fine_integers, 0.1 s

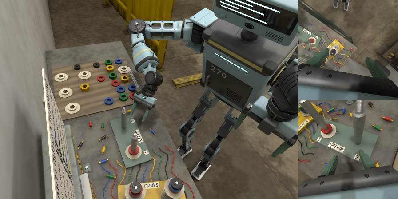R 513 -207 893, 62 17 -76, 26 -97 -1, 62. L 507 268 1259, 0 0 -100, 0 100 0, 110. Base. Camera 985 259 1755, -51 -44 -74, -72 69 9
51275,-20660,89301,-28401,-3704,-10358,6243,50654,26797,125906,15,31399,-38,11000,0,0,0

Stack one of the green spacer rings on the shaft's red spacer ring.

49052,-25692,89189,-28527,-3489,-10393,6243,50634,26810,125923,13,31400,-27,11000,-2,0,0
